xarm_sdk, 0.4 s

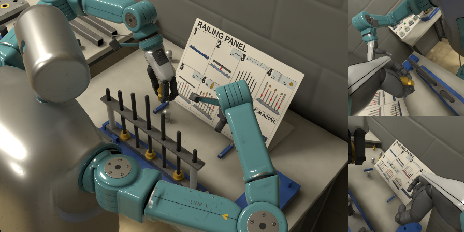R 456 -241 262, -6 16 -98, 96 30 -1, 27, tips 16 18 106, 16 76 108, 6 44 74. L 407 -62 272, 0 1 -100, 12 99 1, 16, tips 15 -30 124, 24 -60 125, 6 -61 125. Base. Camera -216 -690 1117, 50 47 -73, 68 -73 0
right.set_servo_cartesian([455.5, -241.1, 261.7, -179.2, -9.9, 107.1])
right.set_gripper_position(242)
right.move_thumb(16.3, 17.6, 106.3)
right.move_index(16.1, 76.1, 108.0)
right.move_middle(6.3, 43.7, 74.0)
left.set_servo_cartesian([407.4, -62.3, 271.6, 179.7, -0.2, 173.0])
left.set_gripper_position(138)
left.move_thumb(15.3, -30.2, 124.1)
left.move_index(24.0, -59.9, 125.3)
left.move_middle(6.0, -61.5, 125.1)
base.move(0.0, 0.0, 0.0)

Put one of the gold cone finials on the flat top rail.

right.set_servo_cartesian([455.3, -241.0, 261.8, -179.2, -10.0, 107.1])
right.set_gripper_position(243)
right.move_thumb(16.2, 17.5, 106.3)
right.move_index(16.0, 76.0, 108.0)
right.move_middle(6.3, 43.7, 74.2)
left.set_servo_cartesian([363.1, -106.7, 293.2, 180.3, 0.0, 162.0])
left.set_gripper_position(8)
left.move_thumb(16.4, -41.7, 121.1)
left.move_index(22.7, -53.4, 123.2)
left.move_middle(5.5, -55.9, 122.7)
base.move(-0.2, 0.0, 0.0)
